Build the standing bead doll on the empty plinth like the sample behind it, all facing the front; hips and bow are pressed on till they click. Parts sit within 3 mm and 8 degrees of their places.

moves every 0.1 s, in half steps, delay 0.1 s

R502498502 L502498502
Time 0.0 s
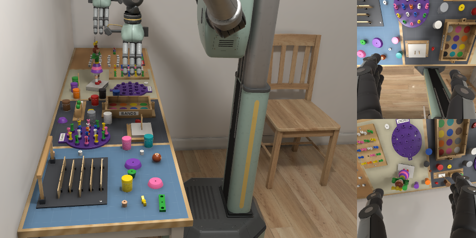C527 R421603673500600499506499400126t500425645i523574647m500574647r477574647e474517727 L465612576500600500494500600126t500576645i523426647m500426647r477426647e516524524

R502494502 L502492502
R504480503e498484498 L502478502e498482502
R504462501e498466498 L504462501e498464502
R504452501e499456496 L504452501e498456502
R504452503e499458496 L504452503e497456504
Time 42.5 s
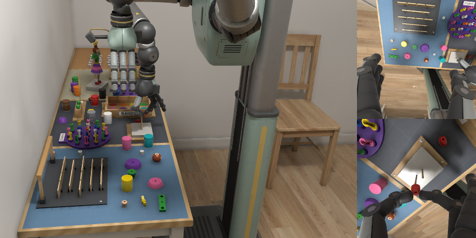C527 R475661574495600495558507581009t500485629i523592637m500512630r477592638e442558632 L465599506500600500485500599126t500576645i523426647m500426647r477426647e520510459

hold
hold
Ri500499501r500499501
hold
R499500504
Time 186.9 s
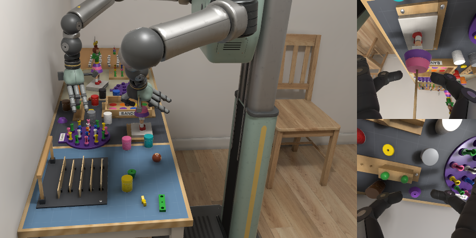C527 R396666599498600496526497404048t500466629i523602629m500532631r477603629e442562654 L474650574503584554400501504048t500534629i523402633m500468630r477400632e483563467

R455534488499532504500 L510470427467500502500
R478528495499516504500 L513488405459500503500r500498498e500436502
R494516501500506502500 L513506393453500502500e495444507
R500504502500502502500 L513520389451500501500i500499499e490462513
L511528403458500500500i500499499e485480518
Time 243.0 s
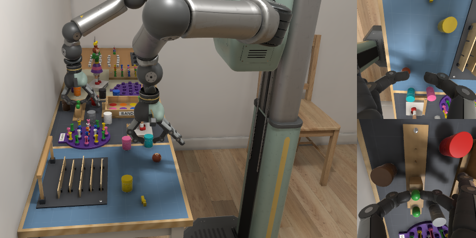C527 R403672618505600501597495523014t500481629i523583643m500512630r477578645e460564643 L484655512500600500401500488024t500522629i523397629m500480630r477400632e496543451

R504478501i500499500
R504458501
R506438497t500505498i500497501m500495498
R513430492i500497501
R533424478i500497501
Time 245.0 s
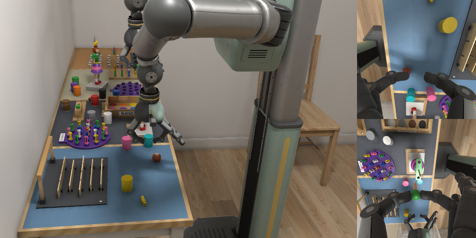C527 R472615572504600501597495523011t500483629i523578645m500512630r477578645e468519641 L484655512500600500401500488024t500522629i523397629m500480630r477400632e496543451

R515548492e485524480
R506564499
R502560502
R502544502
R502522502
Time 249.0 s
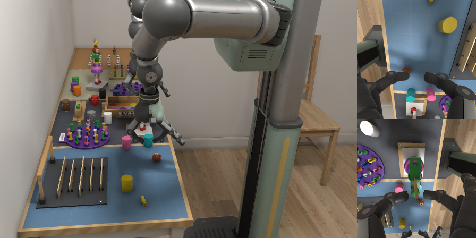C527 R473636571505600498597495523024t500477629i523591638m500519631r477591638e462531638 L484655512500600500401500488024t500522629i523397629m500480630r477400632e496544451

R501422506500496500500i500509493r500511492
R491434519500486500500i500508494r500507494 L502498500
R479460535500476500500i500506495
R456492555500466500500r500503497
R437518566502456500500
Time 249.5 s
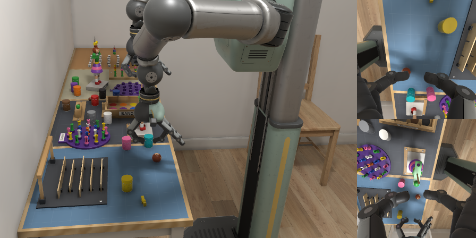C527 R466624580505600499590495544023t500479629i523602630m500520631r477600632e467523648 L484655512500600500401500488024t500522629i523397629m500480630r477400632e496544451

R418536570502452500500e506514533
R404548566502452502500r500504496e501516524
R397552557502456502500
R396554550502458502500
R393556544500462502500e481546489
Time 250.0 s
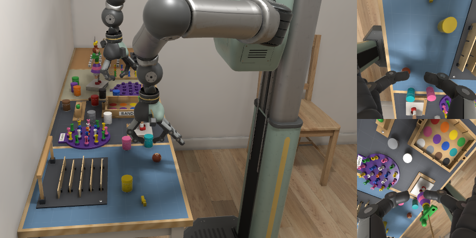C527 R442636595505600502567495574023t500479629i523602629m500520631r477600632e467529653 L484655512500600500401500488024t500522629i523397629m500480630r477400632e496543451

R391558542500464502500e477554479
R392560536501468504500e474564470
R393560532501470504500e475564462
R404560525500474502500e476568454
R421556517500480502500e480560453
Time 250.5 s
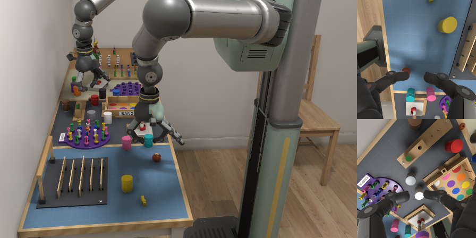C527 R410654607503600504541495591023t500479629i523602629m500520631r477600632e461545645 L484655512500600500401500488024t500522629i523397629m500480630r477400632e496544451

R450548511500486502500
R475534503499492504500
R492516499
R500504500
hold
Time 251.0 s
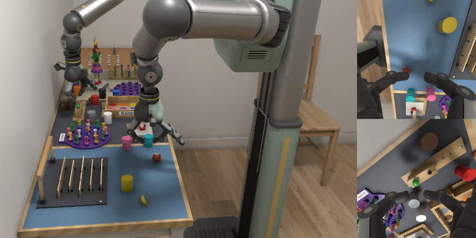C527 R404660608501600504536496593023t500479629i523602629m500520631r477600632e459552640 L484655512500600500401500488024t500522629i523397629m500480630r477400632e496544451

hold
R504514499e497522490
R504530501502500498500e498538488
R506542503
R506544501
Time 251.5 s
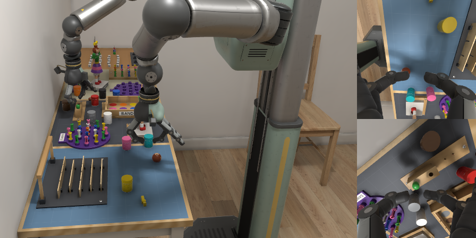C527 R405668608502600505536495593023t500479629i523602629m500520631r477600632e459558638 L484655512500600500401500488024t500522629i523397629m500480630r477400632e496544451

R502532498
R504526501
hold
R502502500
hold
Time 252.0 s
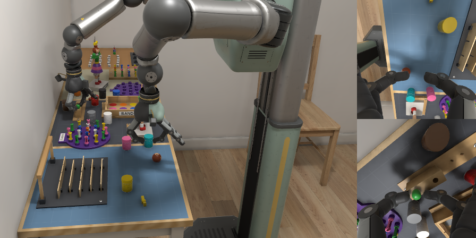C527 R405672608502600505536495593023t500479629i523602629m500520631r477600632e459561637 L484655512500600500401500488024t500522629i523397629m500480630r477400632e496544451

hold
R504500503t500501500m500498499r500503498
Rt500504500m500494499
Rm500495500
Rm500495500
Rt500503500m500495500
Rt500503500m500495500
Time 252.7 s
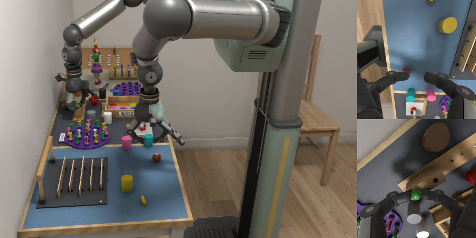C527 R405672608502600505536495593014t500483629i523602629m500515631r477602629e459561637 L484655512500600500401500488024t500522629i523397629m500480630r477400632e496544451

Rt500499500m500498499
R504500503t500501499i500497503m500496497r500496503
Rt500502498i500494505m500495496r500494505
Rr500494505
R502496500t500504499i500494505m500495498r500494505
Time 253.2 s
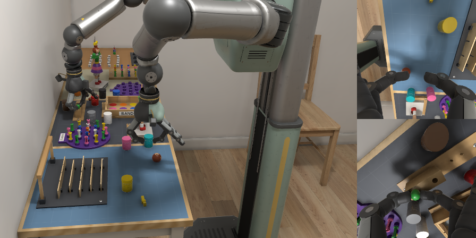C527 R405672608502600505536495593012t500483628i523599632m500512630r477599632e459561637 L484655512500600500401500488024t500522629i523397629m500480630r477400632e496544451

R502480500i500494505r500494505
R502462500i500493505r500493505
R504450501m500494498r500493504
R512446500500502500500i500495503r500493504
R531452496i500495503r500493504
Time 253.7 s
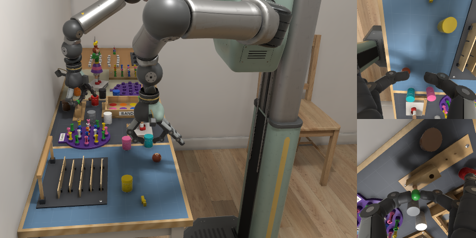C527 R405664608502600505537495593012t500483628i523590639m500513630r477589639e459555641 L484655512500600500401500488024t500522629i523397629m500480630r477400632e496544451

R551456493500502500500i500494504r500493504
R576456488500504500500i500494503r500493504
R597452485500504500500
R608448480500504500500i500498501r500496502
R610446477500506498500i500497501
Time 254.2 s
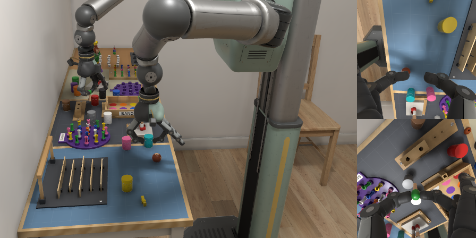C527 R424652605501600505540495592011t500483628i523582643m500512631r477581644e464546655 L484655512500600500401500488024t500522629i523397629m500480630r477400632e496544451

R608448474500506498500e514456518
R609448470500506498500e511450508
R606446466500508498500i500497501r500499500e508452497
R604446464500508498500e506448483
R596448459500508498500e502452472
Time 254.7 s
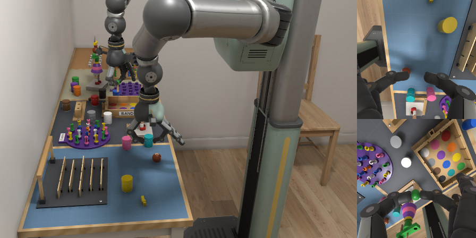C527 R455636596501600504546495589011t500483628i523578645m500512631r477578645e468533657 L484655512500600500401500488024t500522629i523397629m500480630r477400632e496544451

R585452453500508498500e496464467
R567466455500508498500e494472459
R548480458500508498500e496464455
R528500472e495478463
R514516484498502498500e493502479
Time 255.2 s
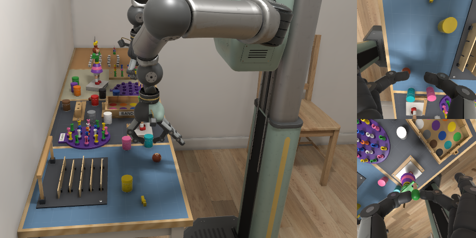C527 R471629585502600505552495586011t500483628i523578645m500512631r477578645e467524647 L484655512500600500401500488024t500522629i523397629m500480630r477400632e496543451

hold
R502504500
hold
hold
R502500500
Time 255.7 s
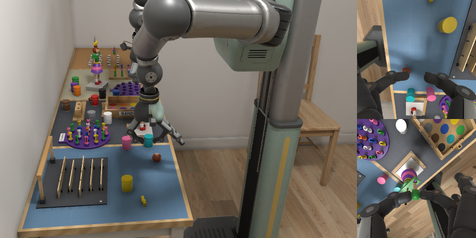C527 R472631584503600504552495585011t500483628i523578645m500512631r477578645e466525646 L484655512500600500401500488024t500522629i523397629m500480630r477400632e496543451

R502504502500500498500
R499508504499500496500
R499510504
R502510502
R504508501
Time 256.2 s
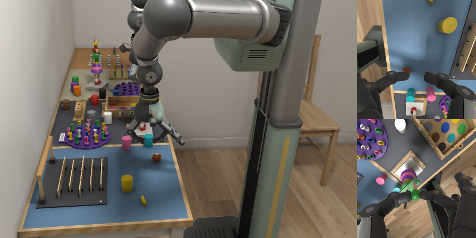C527 R471633584505600503552495585011t500483628i523578645m500512631r477578645e466527647 L484655512500600500401500488024t500522629i523397629m500480630r477400632e496543451

R504508499
R502508500
R500508500
R502508500
R502510500
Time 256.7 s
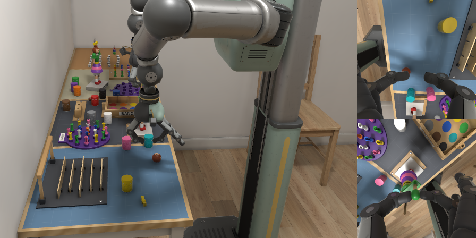C527 R471636584505600503552495585011t500483628i523578645m500512631r477578645e465529646 L484655512500600500401500488024t500522629i523397629m500480630r477400632e496543451

R502510502
R502508500
R502508500
R504508501
R504508501
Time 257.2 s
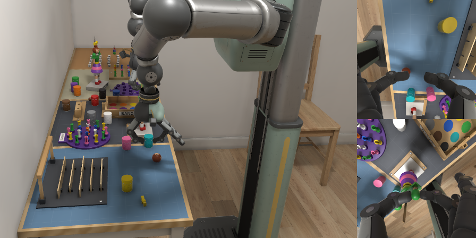C527 R472638584505600503552495585011t500483628i523578645m500512631r477578645e464531646 L484655512500600500401500488024t500522629i523397629m500480630r477400632e496543451

R502508500
R502508500
R502508502
R502506502
hold
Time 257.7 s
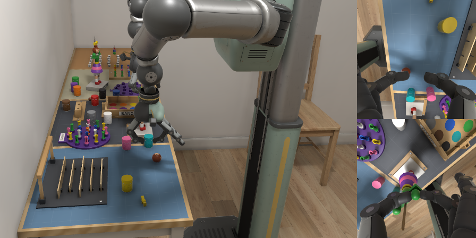C527 R471641584505600503552495585011t500483628i523578645m500512631r477578645e463533645 L484655512500600500401500488024t500522629i523397629m500480630r477400632e496543451

hold
hold
R502498500500502500500t500501499m500498499
Rt500499500m500501500
R502500500500500500500
Rt500499500m500501500
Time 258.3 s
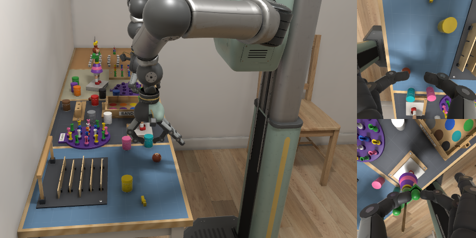C527 R471641584505600503552495585014t500482629i523578645m500514631r477578645e463533645 L484655512500600500401500488024t500522629i523397629m500480630r477400632e496543451

Rt500499500
Rt500497500m500502500
R502494500t500493501i500506497m500508499r500506497
R502478502t500493500i500513493r500515492
R502458502t500495500i500514492r500517491
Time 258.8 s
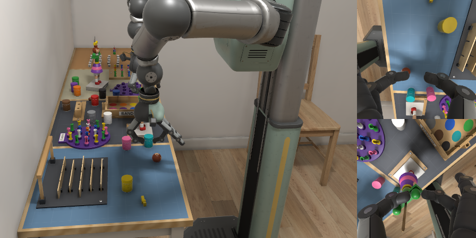C527 R471639584505600503552495585024t500478629i523582643m500519630r477583643e464532646 L484655512500600500401500488024t500522629i523397629m500480630r477400632e496543451

R502438502t500499500i500513492m500503500r500516490
R501432506i500511492r500511491e522454517
R493444523500506500500i500509494r500507494
R483464548500514500500i500507495r500505495
R471490579500522500500i500505496
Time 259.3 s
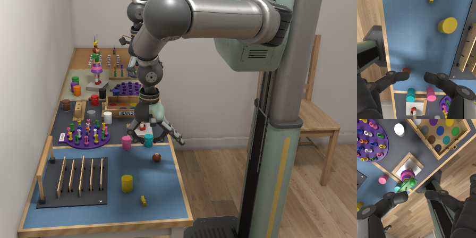C527 R469624592505600503558495581028t500477629i523600631m500522630r477601630e470523655 L484655512500600500401500488024t500522629i523397629m500480630r477400632e496543451

R464510604500528500500
R464524618500530500500i500502498
R469532623502532500500e554536596
R477538622502534502500r500501500e559538587
R481542623502534502500e562544579
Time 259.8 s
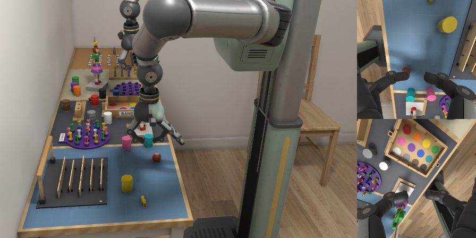C527 R460633624505600501580495560028t500477629i523602629m500522630r477603629e485532682 L484655512500600500401500488024t500522629i523397629m500480630r477400632e496544451

R487546621502532500500e563546571
R489548622502532500500
R496548621502532502500
R502550621502532502500
R508550620502530502500e567558539
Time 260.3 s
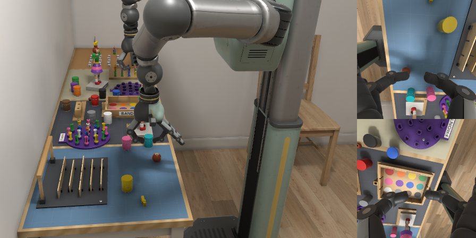C527 R458645655506600499593495536028t500477629i523602629m500522630r477603629e505547700 L484655512500600500401500488024t500522629i523397629m500480630r477400632e496544451

R512550619504530501500e564554535
R514550617504530501500e559542526
R518550618502530502500
R523550614502530502500
R529550613502530500500
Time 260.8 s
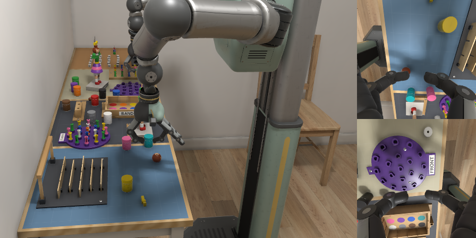C527 R463662691505600499600495505028t500477629i523602629m500522630r477603629e522558707 L484655512500600500401500488024t500522629i523397629m500480630r477400632e496544451

R530546603502526500500
R528540589502522500500e518502504
R521528565502516500500e508498501
R515516540502510502500e504500501
R508506517502506502500
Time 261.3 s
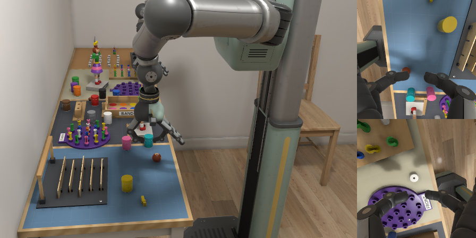C527 R468670710505600498599495489028t500477629i523602629m500522630r477603629e528560708 L484655512500600500401500488024t500522629i523397629m500480630r477400632e496543451

hold
R502498498
hold
R502500498e500516500
R501512496
R499528496
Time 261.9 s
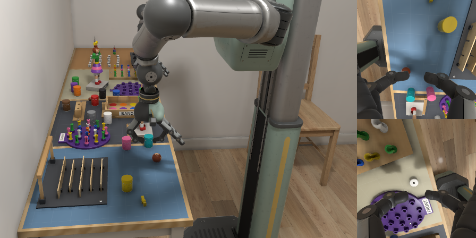C527 R468671711505600499599495488028t500477629i523602629m500522630r477603629e528562709 L484656512500600500401500488024t500522629i523397629m500480630r477400632e497544451

R498538498
R500544498
R500536498
R503524496e483504494
R503510496e493506495
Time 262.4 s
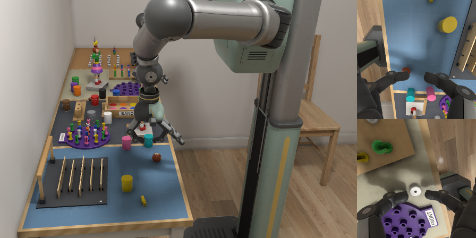C527 R468682710505600499599495488028t500477629i523602629m500522630r477603629e521562707 L484655512500600500401500488024t500522629i523397629m500480630r477400632e497544451

Re496502497
hold
hold
hold
Rt500499501
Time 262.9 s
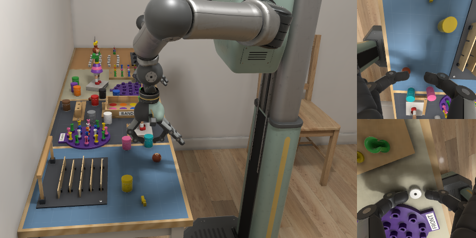C527 R468683710504600499599495488027t500477629i523602629m500522630r477603629e521562707 L484655512500600500401500488024t500522629i523397629m500480630r477400632e497544451

R502498500t500503500m500497500
Rt500504500m500495500
R502498500
Rt500504500m500495500
Rm500495500
hold
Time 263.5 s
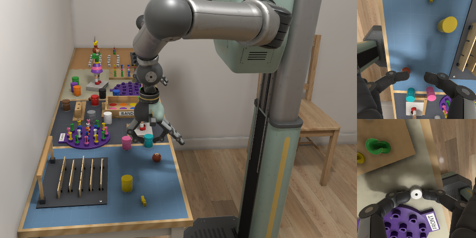C527 R467683710504600499599495488018t500481629i523602629m500517630r477603629e521562707 L484655512500600500401500488024t500522629i523397629m500480630r477400632e497544451

Rt500499500m500499500
Rt500501499i500496503m500496498r500498502
Rt500502498i500494505m500495497r500493506
Ri500494505r500492506
Rt500504499i500494505m500494498r500492506
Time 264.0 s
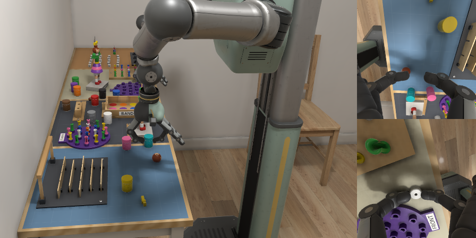C527 R468683710505600499599495488016t500481628i523597633m500515630r477596635e521562707 L484655512500600500401500488024t500522629i523397629m500480630r477400632e497544451

R500488498i500494505r500494505
R501472494i500493505r500493504
R495454477t500504499i500493504r500493504
R487442450i500493504m500494498r500493504
R482436425i500493504r500493504
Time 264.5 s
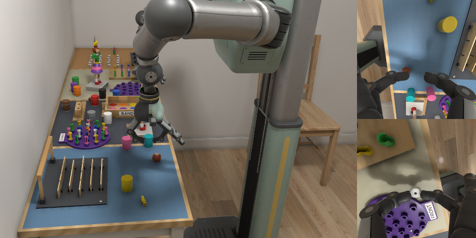C527 R465672703504600499599496488014t500482629i523587640m500514630r477587640e525561708 L484655512500600500401500488024t500522629i523397629m500480630r477400632e497544451

R476430406t500505498i500493504r500493504
R476430394i500493504m500494497r500493504
R479434390i500493503r500495503
R481436388
R485438387
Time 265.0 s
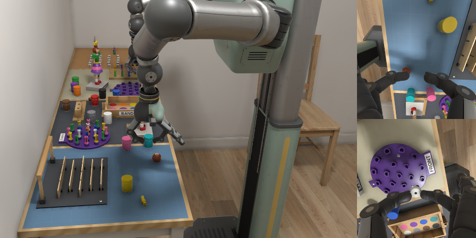C527 R459654674504600499599496488014t500482629i523578645m500514631r477579645e518559706 L484655512500600500401500488024t500522629i523397629m500480630r477400632e497544451

R491440386
R494442384
R496442382e426466462
R500444383e423444455
R506444382e423436445
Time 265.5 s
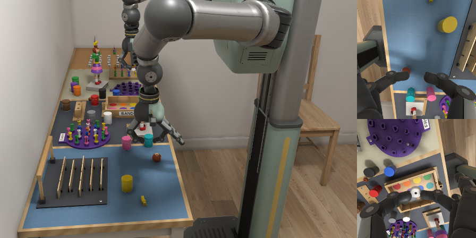C527 R457639642504600499599496488014t500482629i523578645m500514631r477579645e500550698 L484655512500600500401500488024t500522629i523397629m500480630r477400632e497544451

R510448382e426430435
R514450383500500498500e429432430
R518450381e433428416
R524454380e441434413
R528456381e446448410
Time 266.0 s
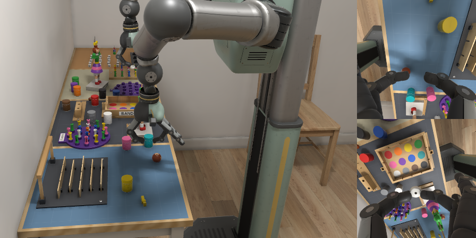C527 R462626609505600500599495489014t500482629i523578645m500514631r477579645e482530677 L484655512500600500401500488024t500522629i523397629m500480630r477400632e497544451

R532462381e448464406
R536470384e453470403
R537480392e460478406
R535494408e467490415
R529512433
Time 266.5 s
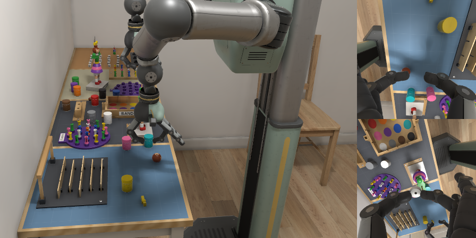C527 R471621580506600500599494489014t500482629i523578645m500514631r477579645e470522651 L484655512500600500401500488024t500522629i523397629m500480630r477400632e497544451

R517524464
R508520487
R504510499
hold
hold
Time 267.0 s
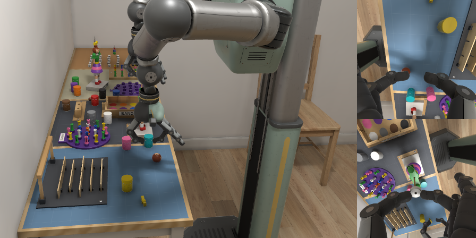C527 R473624577506600499599494488014t500482629i523578645m500514631r477579645e467525645 L484655512500600500401500488024t500522629i523397629m500480630r477400632e497544451

hold
R502500500497500504500
R500504502493500505500
R501506504493500505500
R503508505
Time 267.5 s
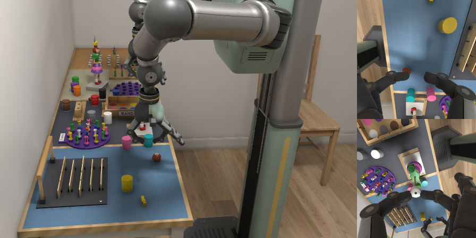C527 R472625577503600496599497489014t500482629i523578645m500514631r477579645e467526648 L484655512500600500401500488024t500522629i523397629m500480630r477400632e497544451

R502506502
R502506500
R502506500
R502506500
R502504500
